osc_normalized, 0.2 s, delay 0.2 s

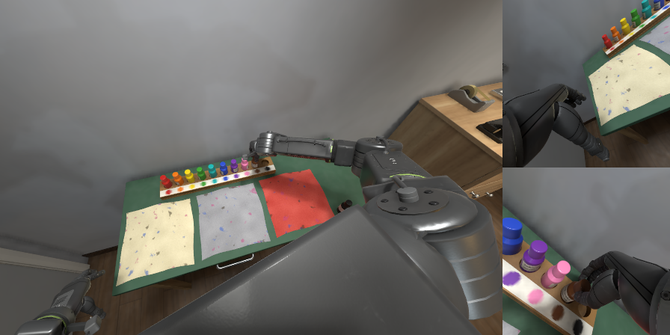R 539 -278 882, -1 0 -100, 98 -20 -1, 17, tips 13 23 104, 20 52 105, 5 52 105, -9 36 47, -18 35 43. L 300 302 938, 0 0 -100, -100 0 0, 81, tips 13 10 103, 18 -89 104, 3 -90 105, -11 -90 102, -24 -88 86. Base. Head -28 55. Camera 115 -34 1501, 51 -27 -82, -47 -88 0

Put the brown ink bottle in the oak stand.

[0.000, 0.000, 0.000, 0.000, 0.000, 0.000, 0.28, 0.000, -0.025, 0.000, 0.000, 0.038, 0.000, 0.000, 0.036, -0.001, 0.002, -0.004, 0.008, -0.002, -0.006, 0.007, 0.000, 0.000, 0.000, 0.000, 0.000, 0.000, -1.00, 0.000, 0.000, 0.000, 0.000, 0.000, 0.000, 0.000, 0.000, 0.000, 0.000, 0.000, 0.000, 0.000, 0.000, 0.000, 0.000, 0.000, 0.000, 0.000, 0.000]
